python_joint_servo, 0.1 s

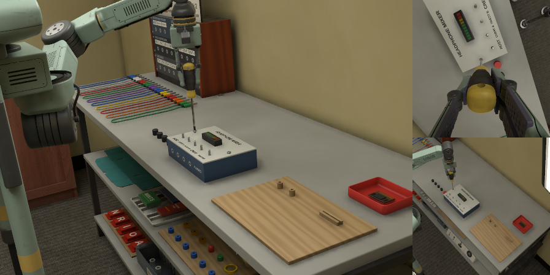R joints -71 109 69 99 67 106 83, 664 139 225, 0 0 -100, -88 47 0, 30. Torso joints 609. Base. Camera -8 -1182 576, 44 83 -34, 86 -50 -8
arm.servo_j([-1.242, 1.902, 1.208, 1.729, 1.167, 1.855, 1.450])
arm.gripper.move(0.030)
torso.move(0.609)
base.move(0.000, 0.000, 0.000)

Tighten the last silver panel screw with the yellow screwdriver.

arm.servo_j([-1.233, 1.898, 1.211, 1.727, 1.173, 1.856, 1.969])
arm.gripper.move(0.019)
